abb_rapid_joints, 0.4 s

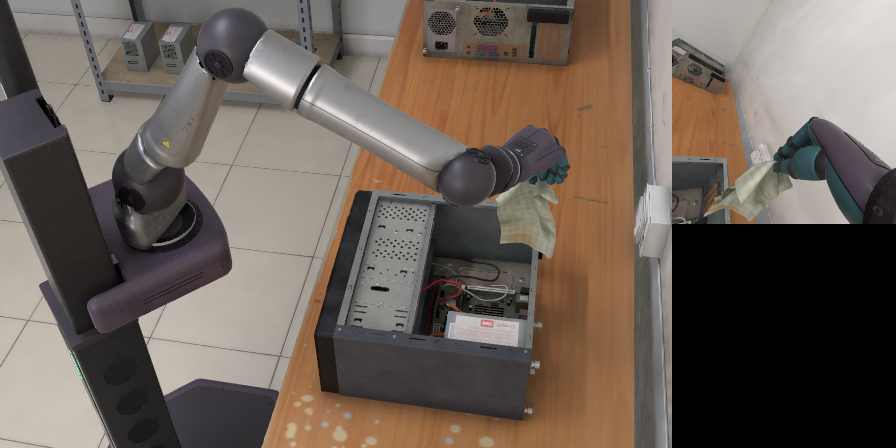R joints 55 36 -1 77 74 63 -104, 548 -372 365, 46 11 -88, 86 21 47, 0, tips 14 39 126, 21 51 126, 3 49 126, -13 47 122, -28 49 109. Torso joints 692. Camera -205 -1105 1252, 35 63 -69, 84 -53 -7
MoveAbsJ [54.5,35.6,-1.4,77.4,73.5,63.1,-104.5], vmax, fine, tool0;
g_MoveTo 0.0;
Set_thumb [14.5,38.6,126.4];
Set_index [21.5,50.8,125.7];
Set_middle [3.4,48.8,126.5];
Set_ring [-12.9,47.2,121.9];
Set_little [-28.0,49.2,109.4];
Set_torso [691.7];

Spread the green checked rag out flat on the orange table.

MoveAbsJ [52.9,34.7,-0.5,79.1,73.6,61.9,-105.0], vmax, fine, tool0;
g_MoveTo 0.4;
Set_thumb [15.6,55.1,121.5];
Set_index [20.3,41.9,123.1];
Set_middle [4.0,44.6,124.4];
Set_little [-27.9,49.2,109.4];
